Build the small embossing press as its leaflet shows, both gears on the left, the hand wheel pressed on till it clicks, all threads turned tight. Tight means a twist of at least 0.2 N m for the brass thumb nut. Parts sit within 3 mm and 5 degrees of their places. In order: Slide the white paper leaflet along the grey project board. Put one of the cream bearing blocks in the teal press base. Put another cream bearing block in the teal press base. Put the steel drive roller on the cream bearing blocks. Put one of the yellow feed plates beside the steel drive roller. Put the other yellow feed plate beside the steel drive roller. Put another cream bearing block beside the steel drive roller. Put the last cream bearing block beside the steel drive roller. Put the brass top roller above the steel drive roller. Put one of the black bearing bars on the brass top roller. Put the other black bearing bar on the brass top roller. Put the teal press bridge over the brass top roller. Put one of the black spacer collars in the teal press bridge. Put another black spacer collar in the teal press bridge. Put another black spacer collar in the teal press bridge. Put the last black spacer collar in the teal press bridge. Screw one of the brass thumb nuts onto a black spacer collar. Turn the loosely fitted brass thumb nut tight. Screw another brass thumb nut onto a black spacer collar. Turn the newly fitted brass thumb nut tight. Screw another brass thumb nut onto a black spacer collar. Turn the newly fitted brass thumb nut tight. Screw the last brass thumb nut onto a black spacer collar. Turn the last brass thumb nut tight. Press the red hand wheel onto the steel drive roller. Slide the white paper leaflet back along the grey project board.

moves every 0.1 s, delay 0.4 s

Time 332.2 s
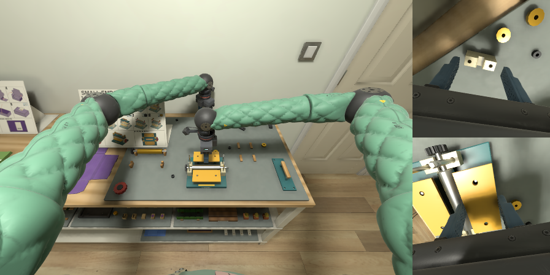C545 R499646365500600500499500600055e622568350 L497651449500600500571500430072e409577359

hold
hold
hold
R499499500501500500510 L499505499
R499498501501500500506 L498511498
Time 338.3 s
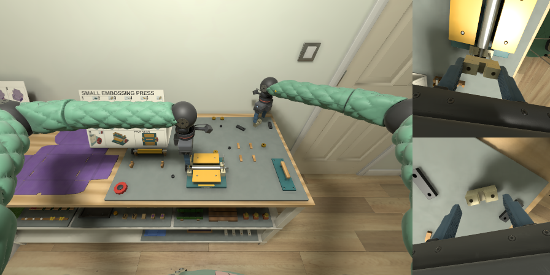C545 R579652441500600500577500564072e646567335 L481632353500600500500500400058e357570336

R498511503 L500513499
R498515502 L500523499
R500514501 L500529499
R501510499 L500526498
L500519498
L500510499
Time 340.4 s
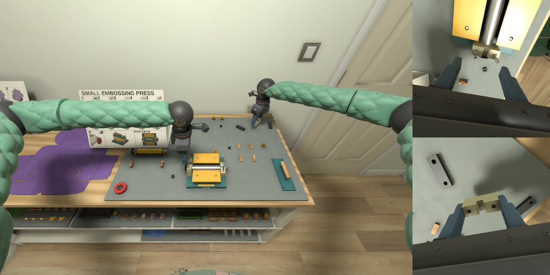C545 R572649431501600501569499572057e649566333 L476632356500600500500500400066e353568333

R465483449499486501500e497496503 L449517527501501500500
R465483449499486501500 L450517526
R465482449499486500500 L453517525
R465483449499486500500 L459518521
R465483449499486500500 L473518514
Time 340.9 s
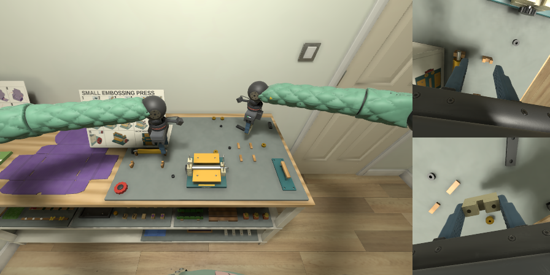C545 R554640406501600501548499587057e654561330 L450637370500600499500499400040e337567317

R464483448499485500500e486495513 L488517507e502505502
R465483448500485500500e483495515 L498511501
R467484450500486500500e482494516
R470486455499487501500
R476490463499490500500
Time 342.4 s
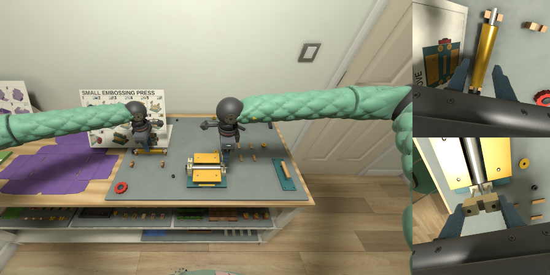C545 R519628354500600500499500600057e643558340 L427650383500600500499500400041e329569306

hold
hold
hold
hold
R501501498
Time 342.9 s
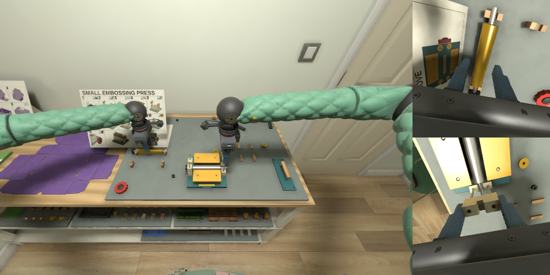C545 R519628354500600500499500600057e643558340 L427650383500600500499500400041e330569307

R501504498
R501505499
R501505499
R501505499
R501505499
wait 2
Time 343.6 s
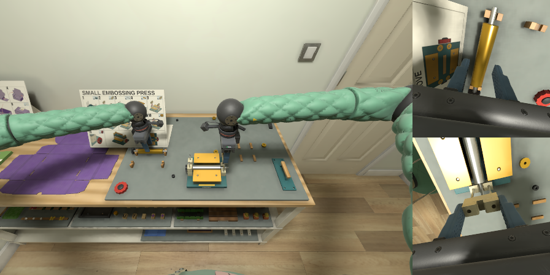C545 R519630354500600500499500600057e643559340 L427650383500600500499500400041e329569307

hold
R501505499 L502507498
R501513499 L503515498500499500500
R501524499 L502520498
R501528499e497515501 L501517500
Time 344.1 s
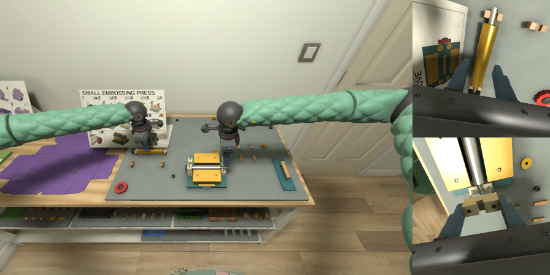C545 R519632354500600500499500600057e643560340 L427650383500600500499500400041e329569307

R501526499e497514501 L501511499
R501519499e497511501 L502504499
R501510499e497508501
R501504499500501500510e498505501 L501498499500500500471
R501500499500501500508e498503501
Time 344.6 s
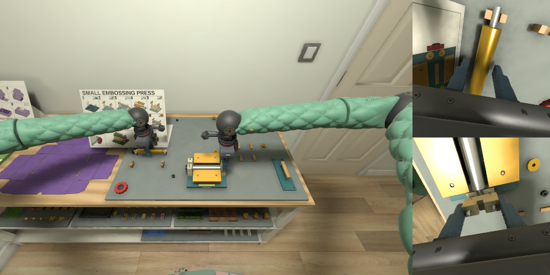C545 R519643354500600500499500600057e642565340 L428659382500600500500500400041e330572307

Re499501501
hold
hold
hold
R501497499 L501497499
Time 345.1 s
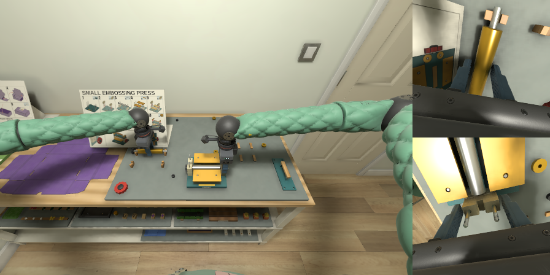C545 R519647354500600500500500600067e642568340 L428659382500600500500500400027e331573307

R500489499 L501490499
R501477499 L503479499
R503459500 L511464495
R506446504 L523453490e507486513
R516444515 L538456484e515489522
R528454527500501500506 L550466480e523495530
R540476538500502500500 L557474477e528500534
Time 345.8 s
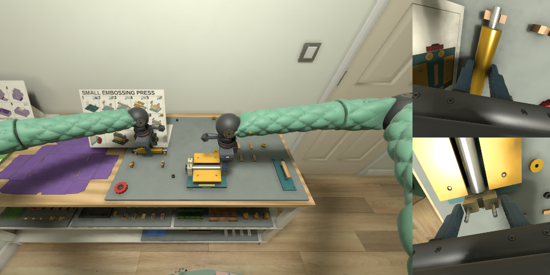C545 R519643354501600500500500600065e642565339 L428656382500600500500500400026e330572307

R544497544500503501500 L558475477e530499535
R546513546500503500500 L556475477e532499535
R545517546500502500500 L555475478e536499536
R546519546500502500500 L556475476e539499537
R546519545501502500500 L556476476e542498537
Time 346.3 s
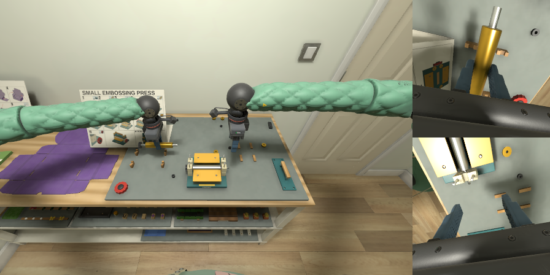C545 R529620365500600500501500600071e651553334 L447639375500600500500500400026e337568317

R544519544501502499500 L555476476e544496536
R545519545501503499500 L555478477e547498535
R545519546 L551490479e546504531
R544519545501502500500 L543507482e540512524
R542519545501502500500 L528524487e528520514
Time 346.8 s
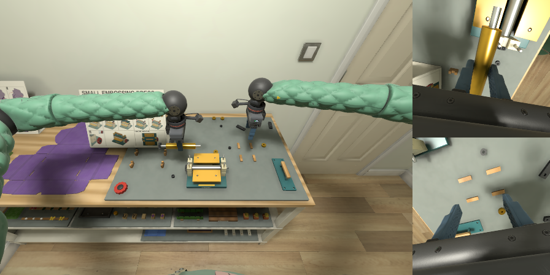C545 R552629388499600499505501600071e660556324 L475628363500600500500500400026e353566333

R543518546501503500500 L514534492e517523506
R543518546501503499500 L503533497e506522500
R541518544501502499500 L499523498e503515499
R539518541501502499500 L498510499e502509499
R537518538501502500500 Le502504500
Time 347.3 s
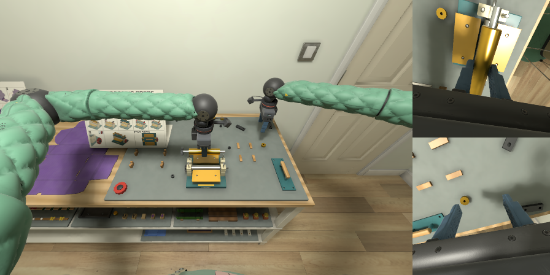C545 R574640412499600499509501600071e660560322 L499628354500600500500500400026e373569347

R524518525
R512518512
R502513503
hold
hold
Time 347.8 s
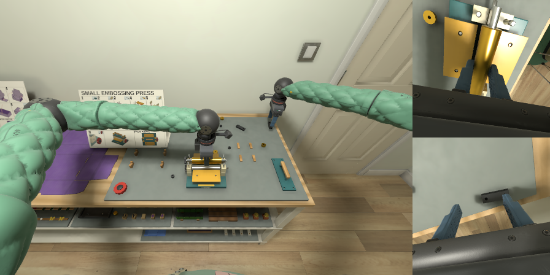C545 R596650435500600500514501599071e656564326 L500639353500600500500500400026e375575347

hold
hold
hold
R498498499 L499497499
R497497499 L498497499
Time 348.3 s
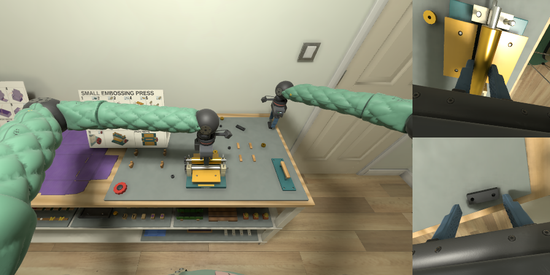C545 R599656438500600500514500599071e655567327 L500639353500600500500500400026e374575347

hold
hold
hold
L499498499
L499500499
L498502499
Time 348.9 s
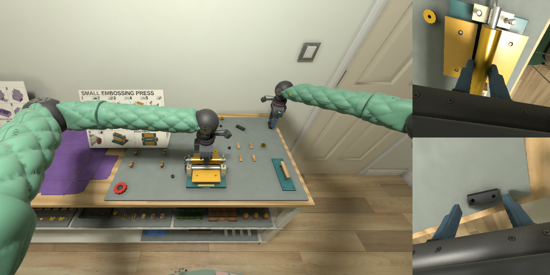C545 R599655438500600500514500599071e655567327 L500639353500600500500500400026e374575347

L498502499
L499502499
L499503498
L499503498
L499503499
L500503500
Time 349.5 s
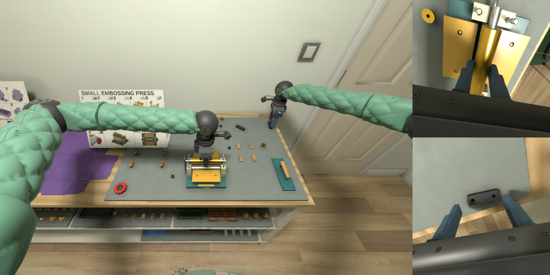C545 R599655438500600500514500599071e654567327 L499641353500600500500500400026e374576346

L500503499
L499503499
L499503499
L499502499
L499500499
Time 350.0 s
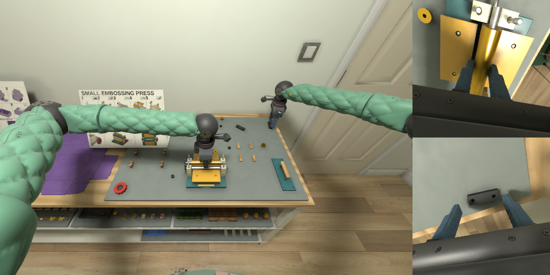C545 R599655438500600500514500599071e654567327 L499644353500600500500500400026e374578346

hold
hold
R498504501
R498509503
R498513502
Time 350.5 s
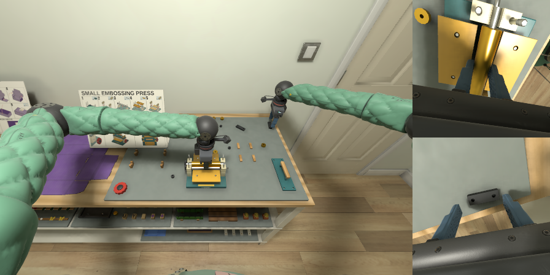C545 R599655438500600500514500599071e654567328 L499646353500600500500500400026e374579346

R499512500
R499508499
R499502499500500500471 L499501499500500500510
L499501499500500500509
hold
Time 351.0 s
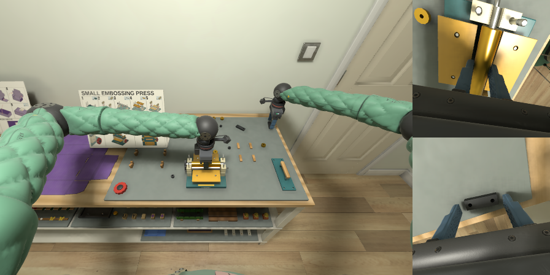C545 R598660439500600500514500599071e653568329 L499646353500600500500500400026e374579346

hold
R499496499 L499497499
R498488498 L499488498
R495479494 L498476499500499500500
R483475482500499500500 L492460502500497500500e493478501
R470477468e504491498 L482450505501493500537e484472496
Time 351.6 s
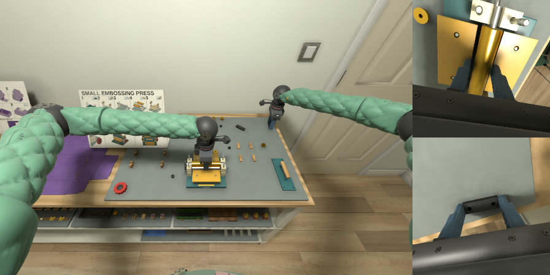C545 R598662439500600500514500599057e652570329 L499647353500600500500500400035e374580346

R460479457500498499500 L464455512501486500500e468475485
R456481454500497500500 L448472518500480500500e457485474
R453483451499497500500 L436488523499475500500e449493465
R453483452499498500500 L434496524499474500500e453496463
R453482451499498500500 L434500525500474500500
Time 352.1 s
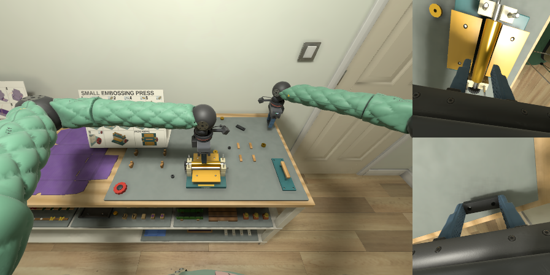C545 R592654432500600500513500599057e656566326 L496633354500600500505500400035e370571345

R454483451499498500500 L435499524500474500500
R454483451499498501500 L437499523500475501500
R454483452499497501500 L442499521500477501500
R454483451e489497512 L454500517501482500500e480497476
R454483451500498500500e486495515 L469500511501487500500
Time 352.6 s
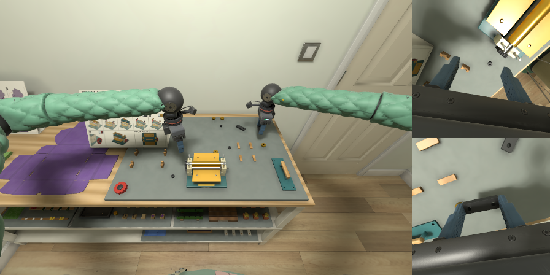C545 R570645409501600501509499600057e660562323 L467626366500600500545500411072e346565328

R455483452500498500500 L485499505
R455483452499497500500 L495499501500498501500
R454483451499497500500
R455483452
R460486456500498500500e473497523 L501498499500500500500
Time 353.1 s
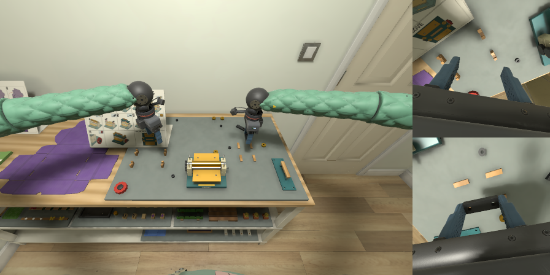C545 R547637385500600501505499600057e658559326 L441626376501600500574500432072e332564311

R465489462
R477499474500498501500
R488509486
R498510495
hold
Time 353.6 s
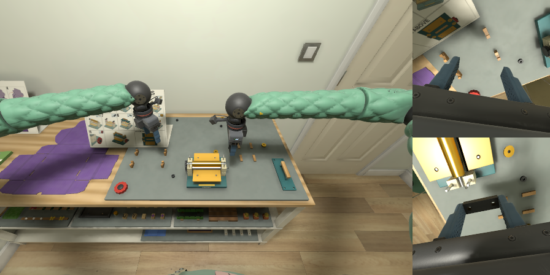C545 R525629361501600500501500600057e647558336 L439626376500600500575500434072e332564311

hold
hold
hold
R500499499
R501500499 L502499499
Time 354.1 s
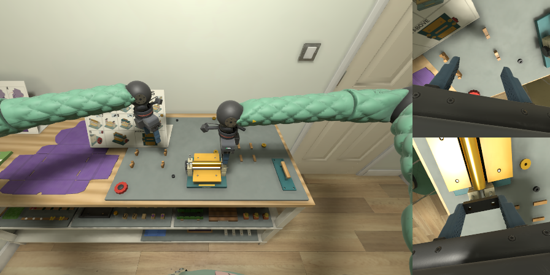C545 R519632354500600500499500600057e643560339 L440626376500600500575500434072e332564311

R502500499 L503498498
hold
hold
hold
hold
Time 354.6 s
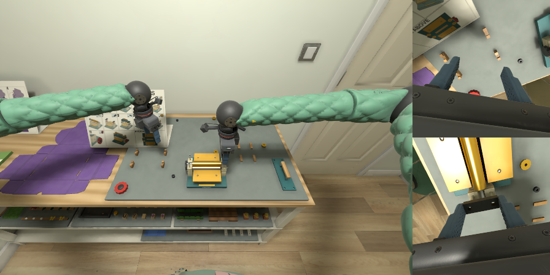C545 R519632354500600500499500600057e643560340 L440626376500600500575500434072e332564311

R501500499
R502502499
R502504499
R501504499
R501503499
R501503499
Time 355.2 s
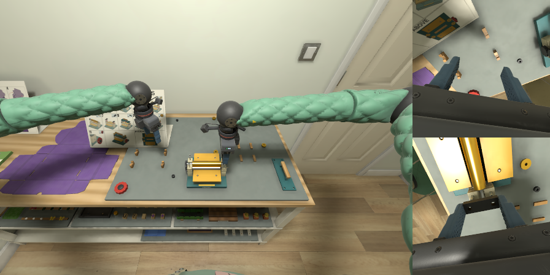C545 R519632354500600500499500600057e643560339 L440626376500600500575500434072e332564311

R501504499
R501503499
R501501499
hold
hold
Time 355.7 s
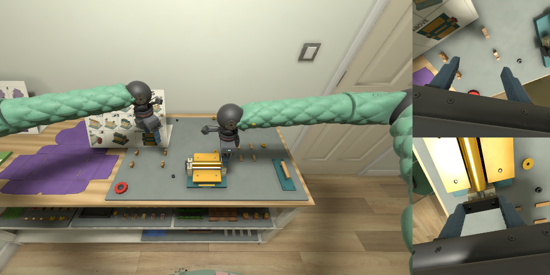C545 R519635354500600500499500600057e643562339 L440626376500600500575500434072e332564311

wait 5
R501505498 L510501504
R501511498 L521503509
R501515499 L537506517
R501515499 L549509523
R501510499 L558511527e550512549
R501504499500500500510 L560511528e553511547
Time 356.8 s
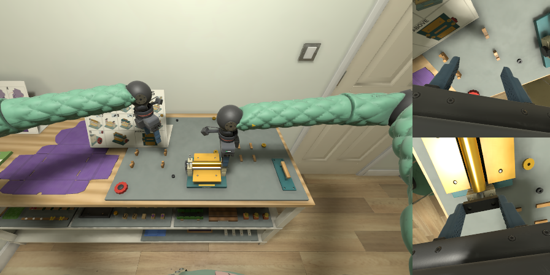C545 R519636354500600500499500600057e643563339 L441627377500600500575500434072e333564312

R501499499500500500509 L560510528e555511544
L560511527e558513541
L559510527e558511537
L560510528e560510534
L561511529
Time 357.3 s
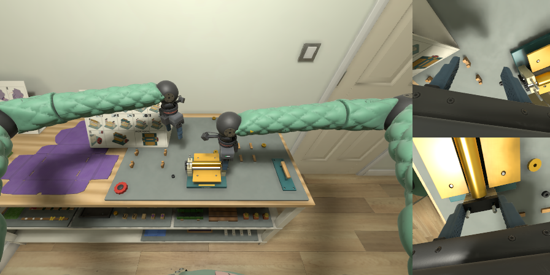C545 R519642354500600500499500600057e642566339 L465632389500600500575500434072e352568332

R499497499 L561512529
R499490499 L560512529
R502480498500502500500e501489500 L558511528e567511521
R514473498500510500500 L559511528e569508518
R528473499500518500500 L558510528e571508515
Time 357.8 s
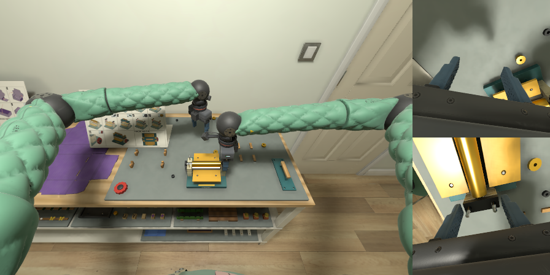C545 R519642354500600500499500600066e642566339 L495638404500600499575500434072e381573351

R544486499500528500500 L558511528e573509511
R555500500500535499500 L559511528e577510507
R560510500500538499500 L554511527e575508503
R561512500500539500464 L547511523
R561512499500540500500 L529514516
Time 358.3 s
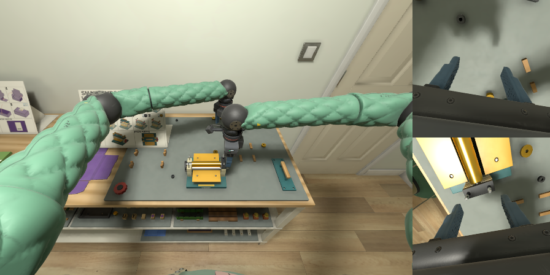C545 R525633353500600500512500599066e648560334 L525645419500600499575500434072e414577361

R561511500500540499500 L513516508
R562511500500540499500e532501447 L501512503
R560511499500539499500e530497448
R558511499500538500500
R551512500500533500500 L500498499
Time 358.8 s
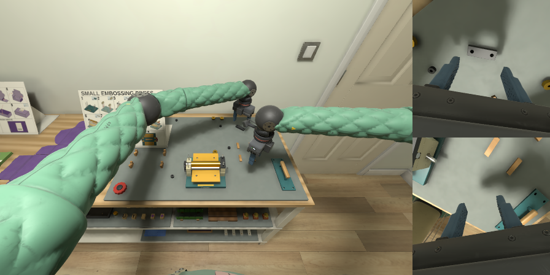C545 R554637354499600500571501571041e669562309 L550652431499600499575500434072e444580363

R534515500500521499500
R515516500500510499500
R503511500
hold
R499499499
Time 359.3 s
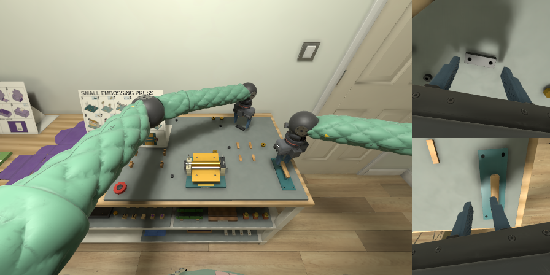C545 R584643355499600500599501511030e685561283 L551655433500600500575500434072e446582363

hold
hold
hold
R498498499 L498498499
R497498499 L497498499
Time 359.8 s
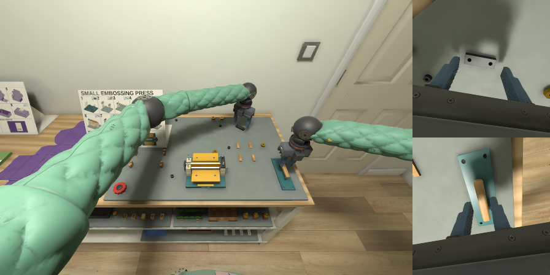C545 R588648355500600500600500502030e685562280 L551655433500600500575500434072e446582362

R497498499
hold
hold
hold
L499504499500499500500
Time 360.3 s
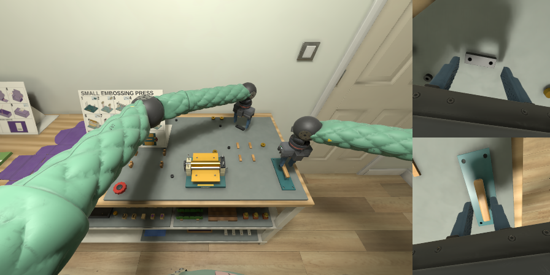C545 R588648355500600500600500502030e685562281 L551655433500600500575500434072e445582363

L499510500500498500500
L499513500500498500500
L499512500500498500500
L499508499
L499503498500500500471
hold
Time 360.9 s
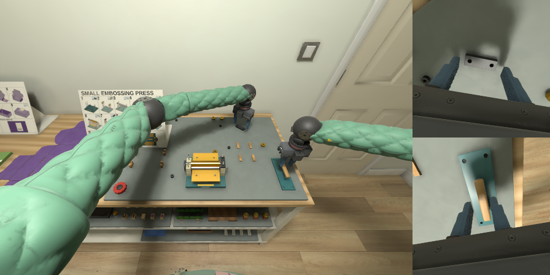C545 R588648355500600500600500502030e685562281 L551658433500600500576500435072e446583362

hold
hold
hold
hold
L499497499
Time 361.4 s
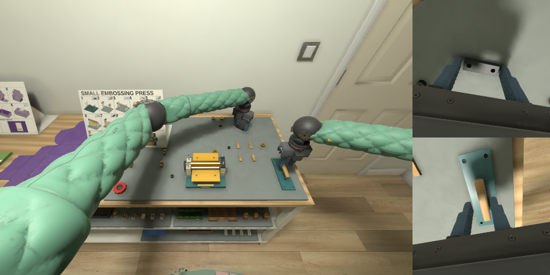C545 R588648355500600500600500502030e685562281 L551661433500600500577500436058e447585362

L498488497e506495500
L494479494500501499500
L482474481500506499500
L469476467500510500500
L460478457500513500500e448493500
L455480451499515500500e444493497
L453481449499516500500e443493494
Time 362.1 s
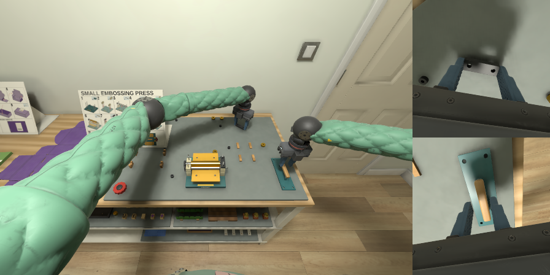C545 R588648355500600500600500502030e685562281 L550657432500600500576500435057e444583362

L454481449499516501500e447493492
L454481449499516501500e449493490
L454481448499516500500e448493487
L455482449499516500500e450493485
L453481448499516501500e450491483
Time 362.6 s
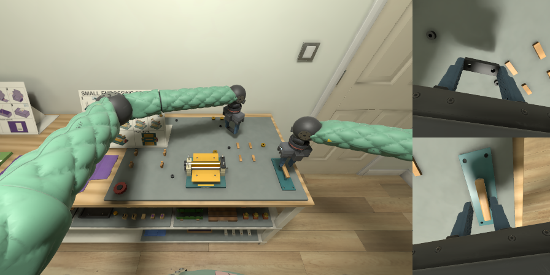C545 R588649355500600500600500502030e686563281 L531648411501600501560500420057e415578361

L453481449499516501500e454491482
L453481449499516501500e454490480
L453481448499516500500e454490477
L455482450499515500500e455491475
L458483454499514500500e458491475
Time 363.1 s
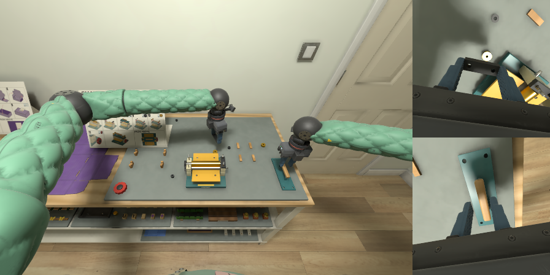C545 R589649355500600500600500502030e686563281 L509638386500600501535501406057e387573354

L465487461499512501500
L476499473499509501500
L487509485
L494511494499502500500
hold
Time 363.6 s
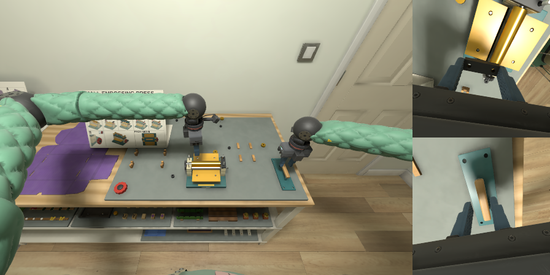C545 R589649356500600500600500502030e686563281 L487630361501600501509501400057e362567342

hold
hold
hold
L499501499
L500503500
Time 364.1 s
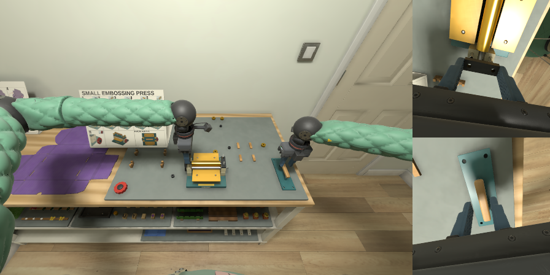C545 R589649356500600500600500502030e686563281 L481631354500600500501500400057e356567337

L500504500
L499503499
L499504498
L499504498
L499504499
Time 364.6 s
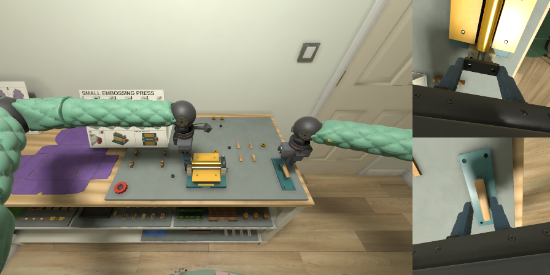C545 R589649356500600500600500502030e686563281 L481632354500600500501500400057e356568337

L499503499
hold
hold
hold
R501504501500501500500 L499505499
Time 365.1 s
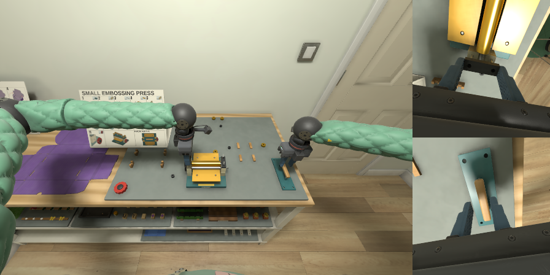C545 R589649356500600500600500502030e686563281 L481635354500600500501500400057e356569337

R502511503500502500500 L499512499
R502516503 L499515499
R500515502 L499513499
R499510500 L499509499
R499504498501500500470 L499504499501500500510
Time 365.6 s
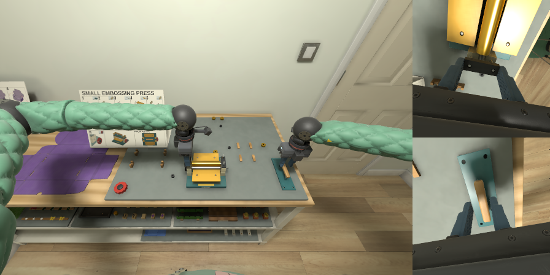C545 R589650356500600500600500501030e686563281 L481637354500600500501500400057e356570337

L499500499501500500509
hold
hold
R499496500 L499497499
R499487500 L497489499
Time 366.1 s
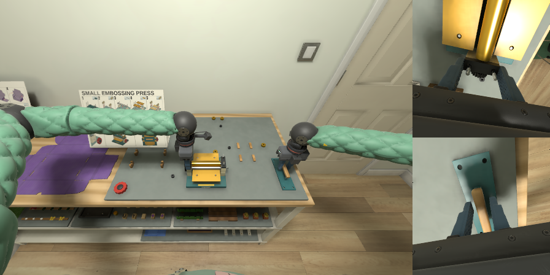C545 R590656357500600500600500500018e686565282 L481642354500600500501500400057e357573336

R498475499 L493481499e496488499
R492458498500497500500e498487506 L477477498
R482446498500492500500 L458478496
R464448498500483499500 L442481496
R448459498500476499500 L437483496500500500464
